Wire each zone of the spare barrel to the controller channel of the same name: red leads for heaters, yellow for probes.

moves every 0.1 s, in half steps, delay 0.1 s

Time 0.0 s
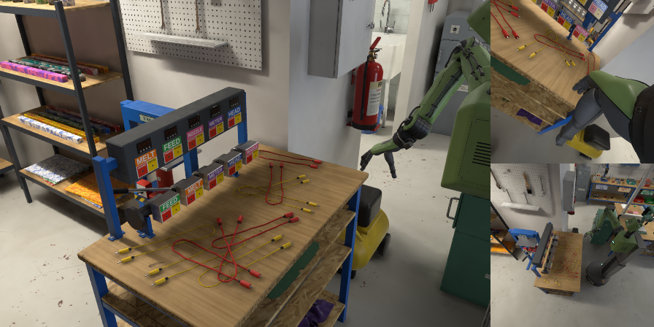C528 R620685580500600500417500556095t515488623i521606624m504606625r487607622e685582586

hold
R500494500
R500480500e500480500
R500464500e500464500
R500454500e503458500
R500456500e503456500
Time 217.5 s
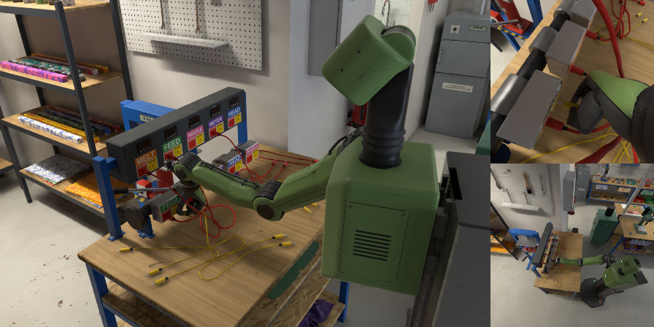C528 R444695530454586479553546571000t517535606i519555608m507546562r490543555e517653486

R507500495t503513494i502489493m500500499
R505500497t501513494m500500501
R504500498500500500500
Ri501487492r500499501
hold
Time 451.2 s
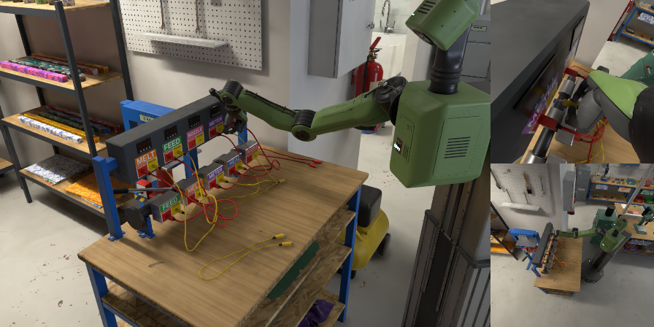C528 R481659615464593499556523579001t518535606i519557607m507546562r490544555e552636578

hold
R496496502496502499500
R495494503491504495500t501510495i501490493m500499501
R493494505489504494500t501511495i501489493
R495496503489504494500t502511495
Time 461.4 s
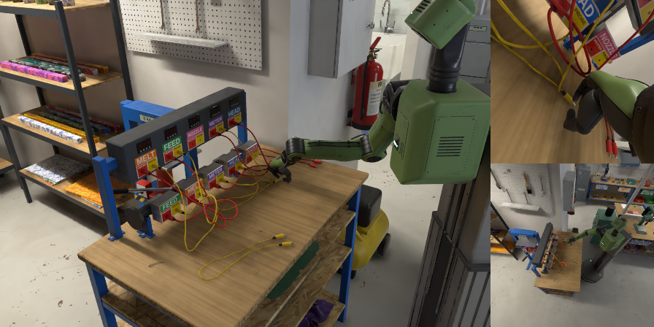C528 R533708608522595520433500574010t518529606i518565608m506544574r490540566e613664586

R488526509496498505500
R498520503i500499499
R500506500
R501502498500500500500
hold
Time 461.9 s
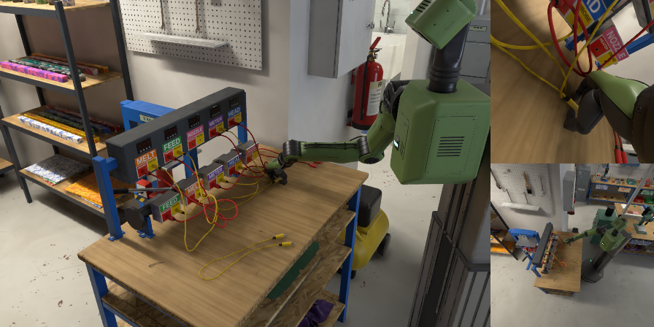C528 R530712610520596519432500573010t518529606i518565607m506544574r490540566e611665585

Rt500504500i500497501
Rt500505500i500496501
hold
R502502501i501495500
Ri501495500
Rt500501500
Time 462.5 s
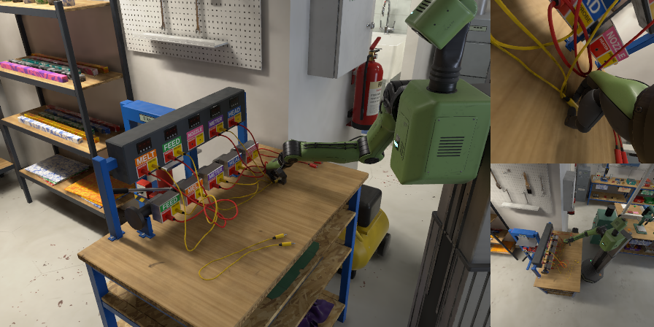C528 R529712610520596519432500573002t518534606i518560607m506544574r490540566e611665585

Rt500498500i499500500
Rt500503498i500496498m500500499r500500499
Rt501509496i501491496m500500497r500500497
Rt501512494i502488494
R504500501m500500497r500500497
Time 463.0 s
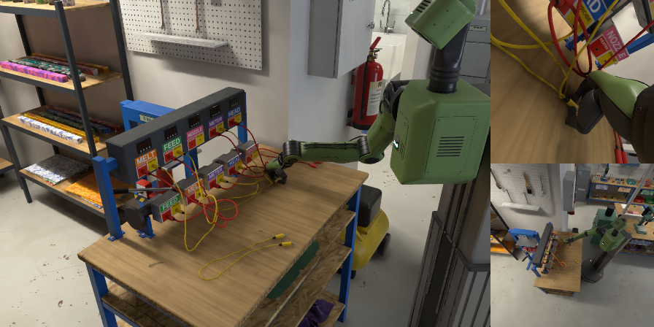C528 R530712610520596519432500573001t518535606i518558607m506544572r490540564e612665585

R523492503502508494500t501511494m500500497r500500497
R545484504503516490500t501511495m500500497
R562484498502528491500t501507497i502492496m500500497r500500497
R577492489501538493500t500504498i501495498m500500497r500501497
R583498478501534493500t500505498i501494498m500500497
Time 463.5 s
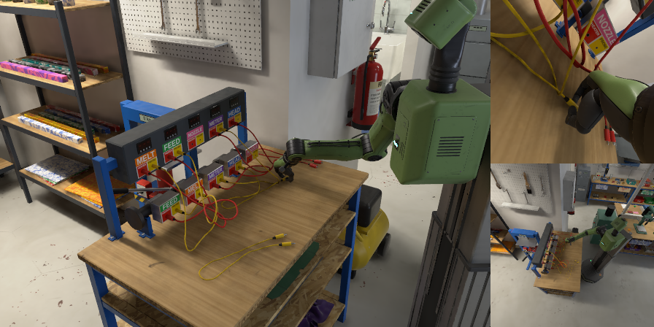C528 R540710610528595516444502583000t518536606i519558607m506544568r490540559e615663587

R582500473502518491500t501506497i501492497m500500497r500501498
R580500476504492488500t501508496i501491495m500500497r500501498
R575498485507470485500t501509495i502490494m500501498
R564500496508456483500t501508496i502492495m500501498r500501499
R549500508508452483500t500505498i501495497r500501499
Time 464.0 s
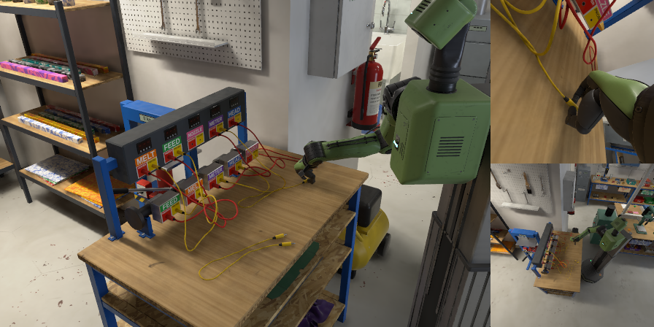C528 R562709605536591522442504582000t518535606i518557608m506545563r490542556e629658591

R536502516508452483500
R525502520508450483500
R516502525508450483500t501505498
R509500530509452482500
R499502537510454480500
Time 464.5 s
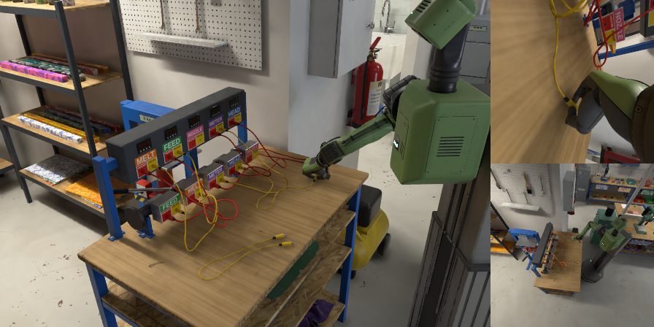C528 R569709612534583545413509549001t518535606i518557608m506545562r490543555e639641602

R486502547512454481500
R467500555514456483500
R452500559514458485500
R440502554511462493500t500506497i501494497
R436502549507466501500t500507496i501493496
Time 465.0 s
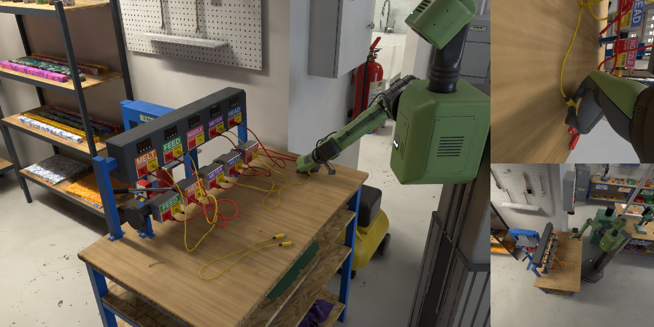C528 R561709626523571566403520513001t518535606i518557608m506545562r490543555e635630609

R442504541502472507500t501509496i502492496
R453504531499478507500t501510495i502490495
R471502518499486504500t501511494i502489494
Rt502512494i502488493
Rt502510495i502490494
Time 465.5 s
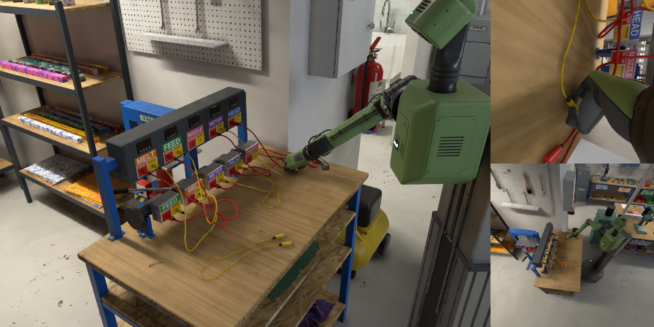C528 R549710634507571570402516493001t517535606i518557608m506545562r490543555e632632609

Rt501507497i501493496
Rt501505498i501495497
hold
R497502500
hold
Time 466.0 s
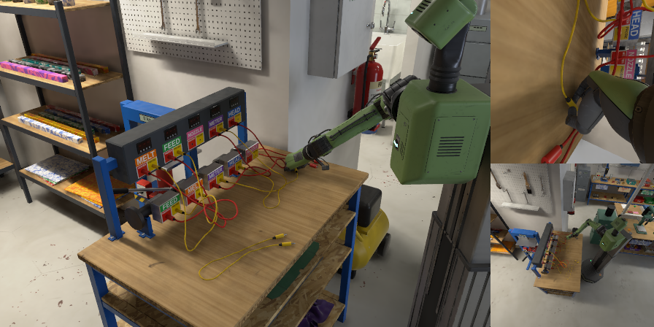C528 R549710634507571570402516493001t517535606i519557608m506545562r490543555e632632609

hold
R498500499500500500500t501507497i501493497
Rt501508496i501492496
Rt502510496i502491495
R498500506498506503500t502512494i502489493
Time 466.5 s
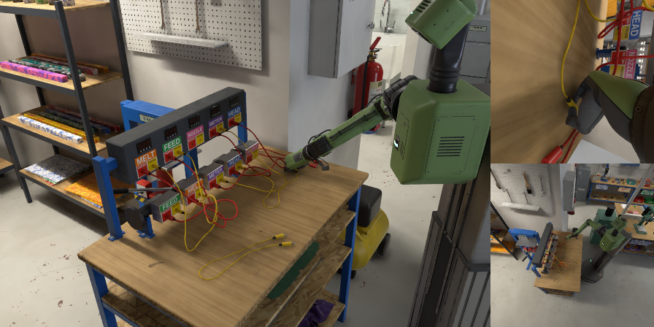C528 R549710634507571570402516493001t517535606i518557608m506545562r490543555e632632609

R495498516495516509500t502513494i502488493
R492498529497516510500
R489500540501506506500t502509496i502491495
R488500541503496502500t501506498i501494497
R489502537504490501500
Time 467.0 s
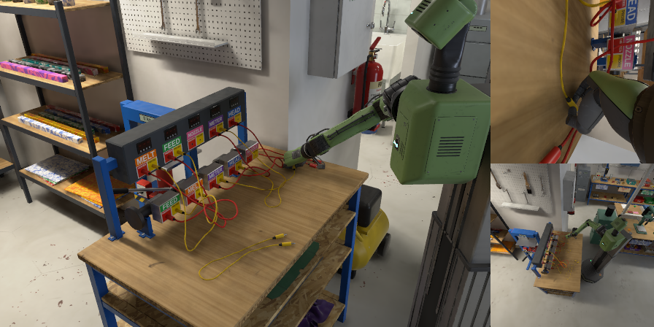C528 R548710639508573568401511501001t517535606i518557608m506545562r490543555e631633609

R490502525503490500500
Rt501506497
R498500503500498500500
hold
hold
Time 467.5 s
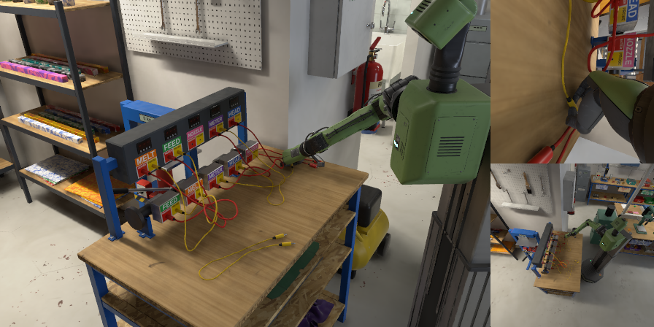C528 R546710644504571570401510495001t517535606i518557608m506545562r490543555e630632609

Rt501505498i501495497m500500501r500500501
Rt501501499i500500498m500499505r500499505
Rt500496500i499506500m500499506r500498508
Rt500494501i499507500m500499507r500500507
Rt500494501i499507500m500500504r500499505
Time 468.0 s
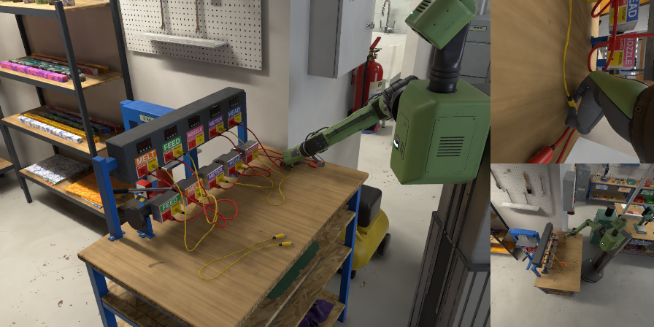C528 R546711644504571570401510495002t517534606i518559607m506544566r490542560e630632609

Rt500497500i499503500r500499503
Ri500501500m500500502
R500500500m500500504
R500490500r500500501
R503470500
R501460498499506502500
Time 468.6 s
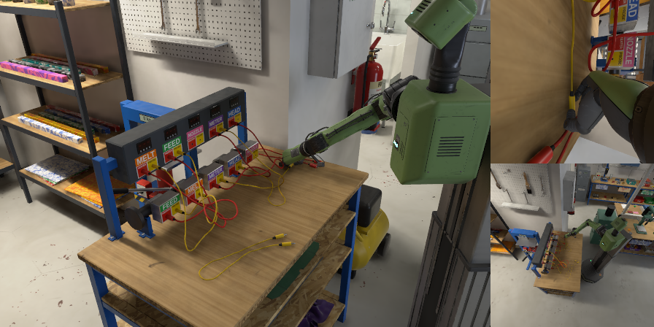C528 R546710644504571570401510495010t517529606i518566608m506543574r490540566e630631609

R500466500495516506500
R500478503492526514500
R501486506491534518500
R501492506490540523500
R499494504489542524500
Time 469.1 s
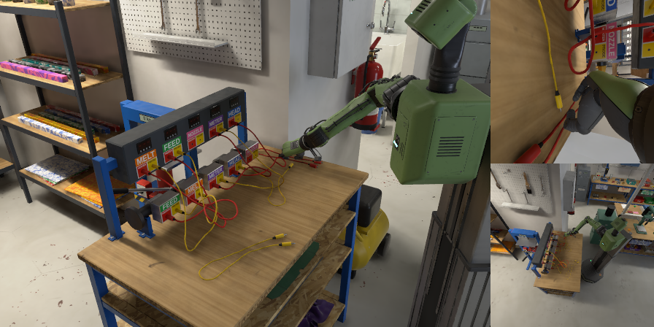C528 R547703645509575565401502512010t517529606i518566608m506544574r490540566e626621614

R496496505487540526500
R496496505487540526500
R498496503487540526500
R498494503489540527500
R499494502489540527500
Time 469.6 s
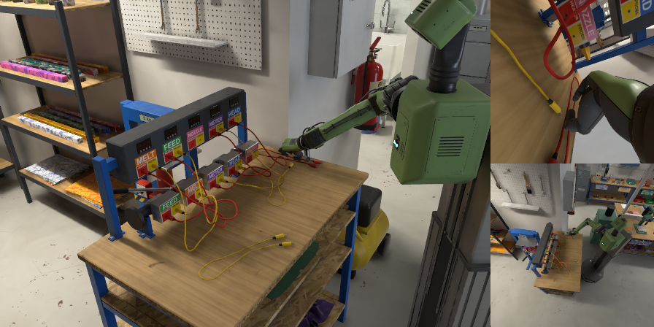C528 R546702645512585552414483548010t517529606i518566608m506544574r490540566e627629611

R499496502489540527500
R499496502489540527500
R499496502490540525500
R499496502492540527500
R500496500492542527500
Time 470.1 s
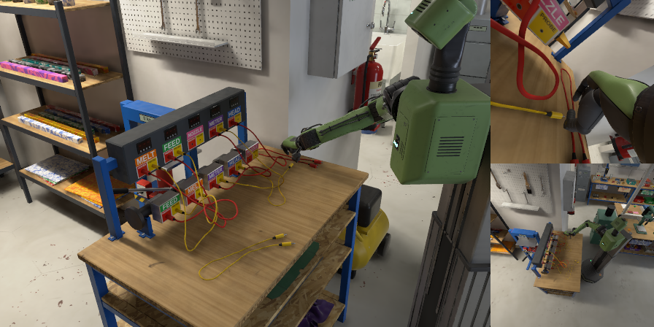C528 R546702645507592539444471578010t517529606i518566608m506544574r490540566e626636608

R502496501492542527500
R502498501492542527500
R502500501493540525500
R501500498495540526500
R502500497495542526500
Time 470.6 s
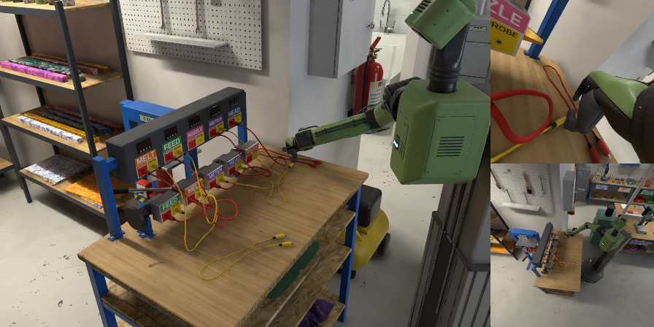C528 R545702645497595531484469594010t517529606i518566608m506544574r490540566e623643604

R502500497495542526500
R502502497496542525500
R502502497496542525500
R502504497496544525500
R504504495497544523500
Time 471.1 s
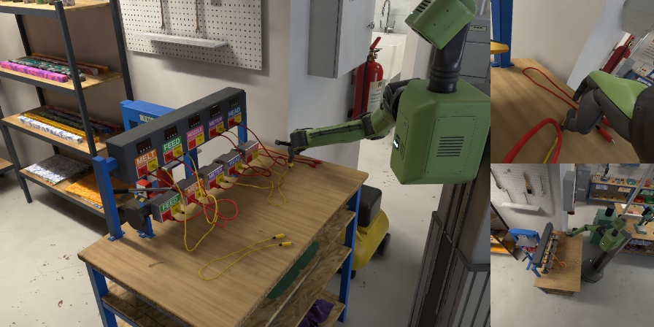C528 R545702644487595529524475594010t517529606i518566608m506544574r490540566e618649600

R503504492497544523500
R503502492498544522500
R505502494500544520500
R506500492502546520500
R505500491502546520500
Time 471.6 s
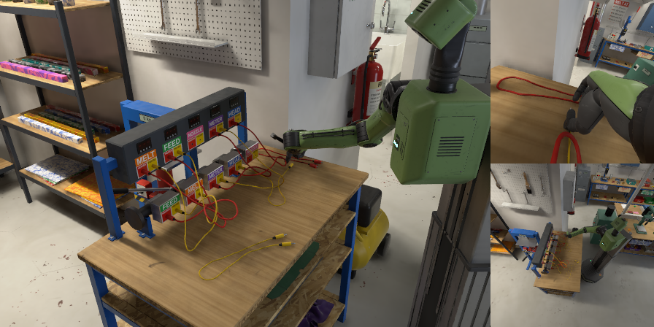C528 R546703643479592534563486576010t517529606i518566608m506544574r490540566e612654596

R505502491504546518500
R506506489504546518500
R505506487505546516500
R504508485505542514500
R503510487504536511500
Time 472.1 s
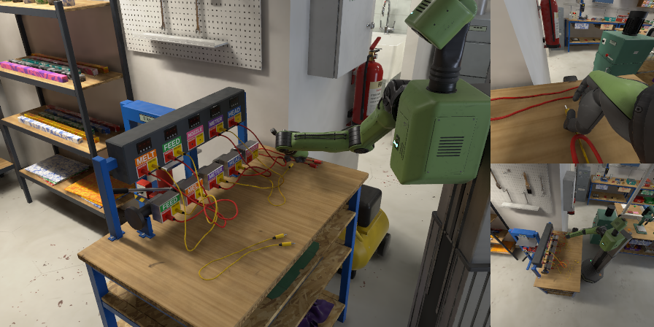C528 R547704641481587546592500539010t517529606i518566608m506544574r490540566e604658591

R501508488502526507500
hold
hold
R500500500500500500500
hold
R499502502500506500500
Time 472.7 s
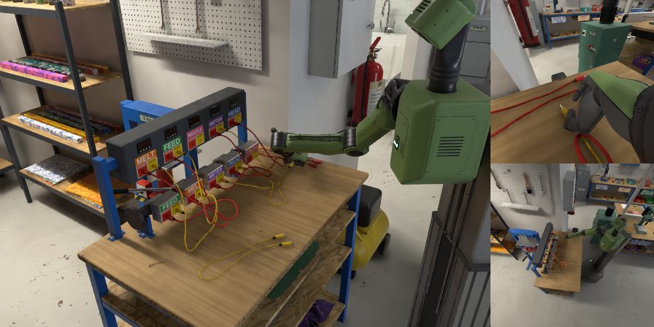C528 R548705639486585551598504520010t517529606i518566608m506544574r490540566e599659589

R496504502497518500500
R490504503494528501500
R488504503493536499500
R488506503491538498500
R488508503493536499500
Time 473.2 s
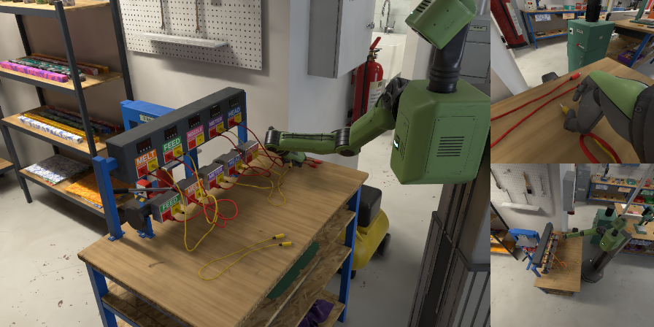C528 R547706639493586550600505505010t517529606i518566608m506544574r490540566e590657587

R490510503492530501500
R493514502490524500500
R496518502488514499500
R497522500492502501500
R497520500496496502500
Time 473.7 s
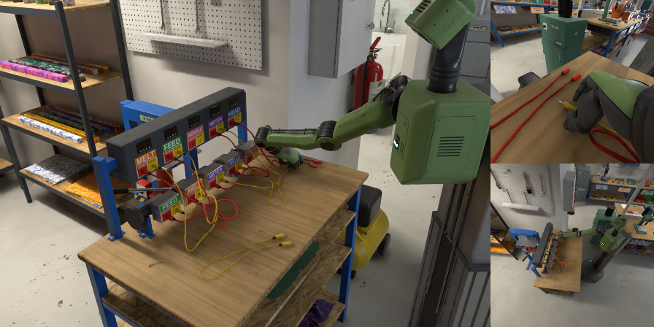C528 R545709640507590543597503477010t517529606i518566608m506544574r490540566e574649585

hold
hold
hold
hold
Ri500499501
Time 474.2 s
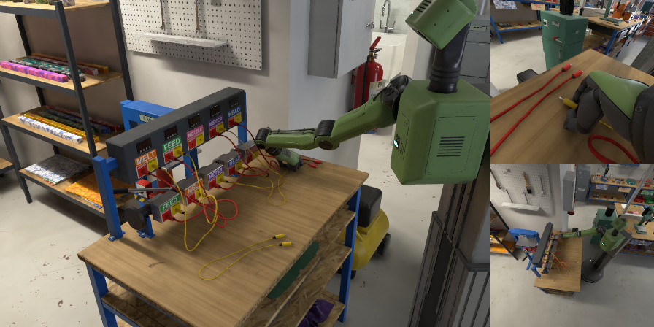C528 R545712640506591540597504478010t517529606i518565607m506544574r490540566e573649585

hold
hold
hold
Rt500505500i500495500
hold
Ri500495500
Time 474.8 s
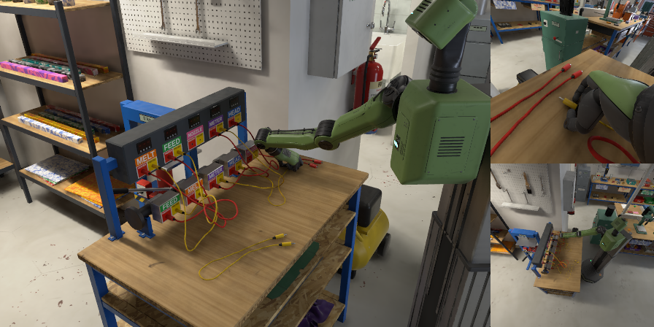C528 R545712640506591540598504478007t517531606i518563608m506544574r490540566e573649585

Rt500502500i500495500
hold
Ri500498500
Rt501503498i501496498m500500499r500500499
Rt502509495i502491495m500500497r500500497
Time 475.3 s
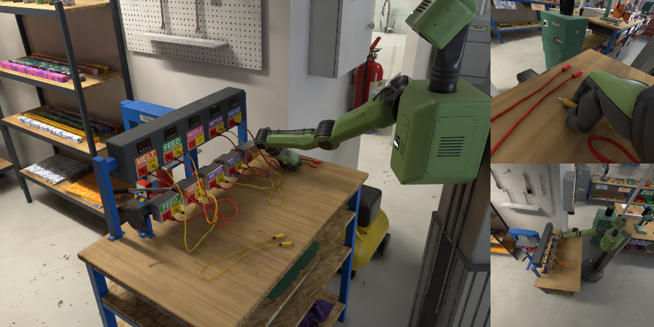C528 R545712640506591540598504478002t517533607i518559608m506544574r490540566e573649585

Rt502513492i503487492
Rt501508495i501492495m500500497r500500497
R501496498t500505498i501494498m500500497r500500497
R504482498504502498500m500500497
R504472498504500495500t501505499m500500497r500500497
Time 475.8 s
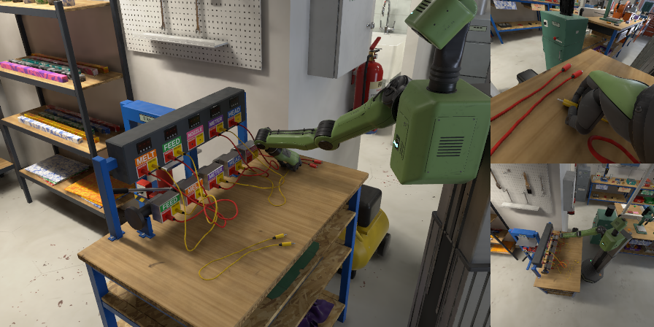C528 R545712640506591540598503478000t517535605i519557607m506544569r490540562e573649585

R505474497493494492500m500500497
R507480495480490490500m500500497r500501497
R505484494469492488500
R505488494460494489500t501507497i501493497m500500497r500501498
R506488492456494491500
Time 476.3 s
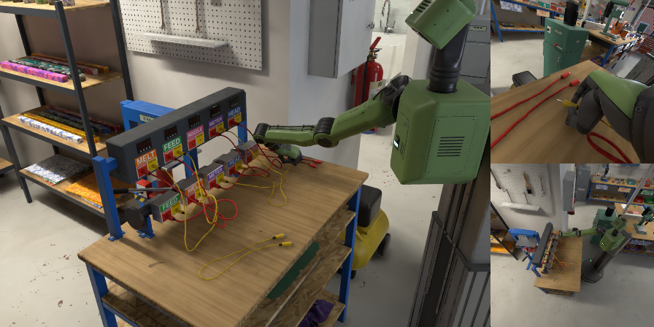C528 R546707639511595530598494483000t517535606i519557607m506544565r490541558e572647586

R507488491458492495500m500501498r500501498
R506488492464492500500
R505492494476494502500
R502496497489496501500
hold
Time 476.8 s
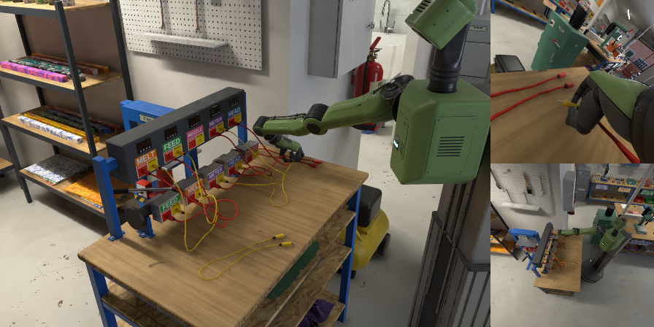C528 R548704635514599498599486493001t517535606i518556608m506545563r490542556e564635589

R500500500500500500500
hold
hold
hold
hold
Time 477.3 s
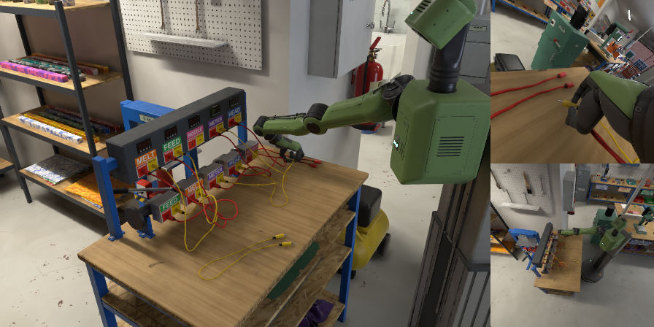C528 R548704635514599497599486493001t517535606i518556608m506545563r490542556e564635589

hold
R501500508510504500500t502508497i502492495r500501500
R501500518522504502500t502510496i502490494
R501500528526498503500i502489493
R499500530525490504500t501511495
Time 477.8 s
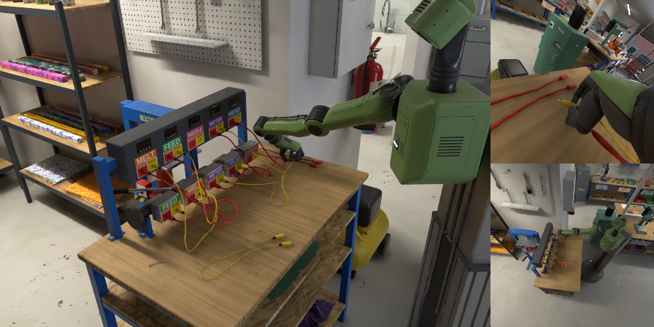C528 R548704638513599506599488491000t518535606i519556608m506545563r490543556e565637589

R499500527522486504500
R501500521519484505500
R500500516519482505500t502511495
R499500512519480505500
R499498504516480505500
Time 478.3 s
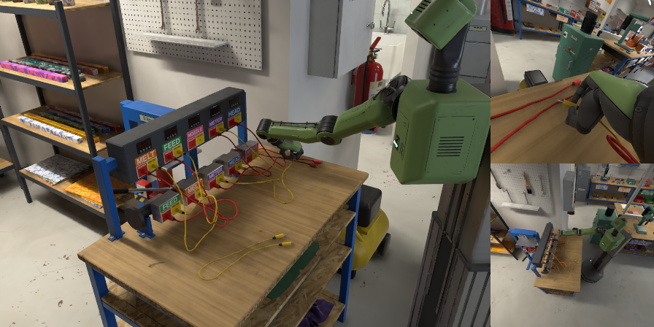C528 R548704645507597525600492501000t517535606i519556608m506545563r490543556e576647590

R498496499515478504500
R499494492516474505500
R501494483518470506500
R502492468517466508500
R504484460515462510500
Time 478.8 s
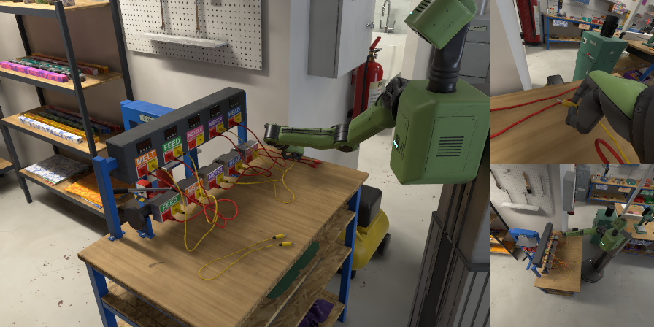C528 R547703644493591541597496525000t517535606i519556608m506545563r490543556e591655590

R502464461518460509500t502513494i503486491
R498442470518460509500t503515492i504484489
R486426482514458501500t503518491i504482488
R473420489509454492500t503520489i504481486
R461420495505454484500t503519489
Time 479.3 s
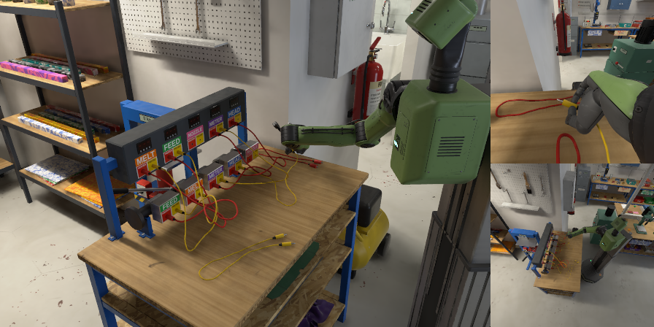C528 R545689636472584547581494559000t518536606i519556608m506545563r490543556e610654596

R452420496503454480500t502515492i503485489m500501499r500500499
R438420498500460484500t502510495i502488492
R426418501496470492500
R412424505488482499500
R407436509480490502500t502513493i501486490r500500501
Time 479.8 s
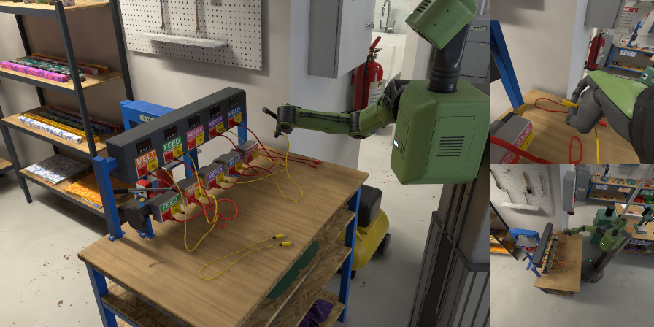C528 R532670635469587538556485581001t518535606i520556608m506546562r490543555e605647601

R405452512472498503500t503516492i502484489m500500501
R408464514465502503500t503518490i502482487
R419478513464504500500t504520488i504481485
R435488512467504500500t504522486i505479483
R451496515476502502500t504523486
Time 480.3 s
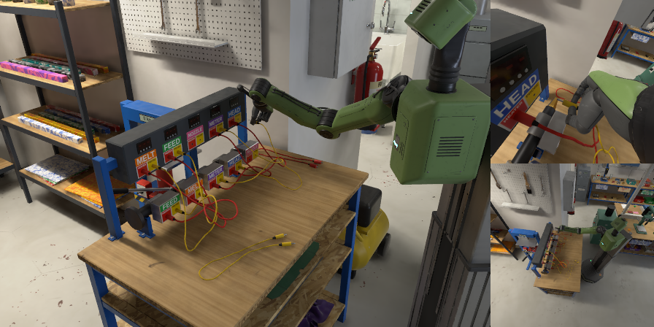C528 R506658637467594510555510583000t518536606i519556608m506546563r490543556e576642593

R461500518484502505500
R477502513492500504500
Ri506478482
Rt503521487i505479483
Rt503516491i504483487m500500499r500500499
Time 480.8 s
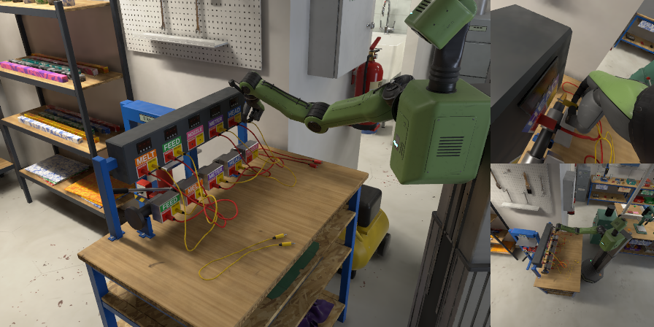C528 R499658640466594500555520581000t518536606i519556608m506546563r490543556e565634590

Rt502512494i503486490m500500498r500501498
Rt502510496i503488492m500500499r500500499
hold
Rr500500501
hold
